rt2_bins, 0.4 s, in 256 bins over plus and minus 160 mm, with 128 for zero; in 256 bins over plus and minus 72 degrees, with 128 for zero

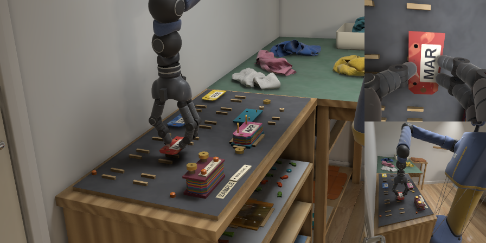R 669 110 72, -2 -1 -100, -98 -21 2, 30, tips 0 -25 177, 15 28 178, -15 28 178. Base. Camera -189 1099 617, 60 -72 -36, -78 -62 -6

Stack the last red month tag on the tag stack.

0 97 65 146 128 128 128 229 128 128 128 128 128 128 128 128 128 128 128 128
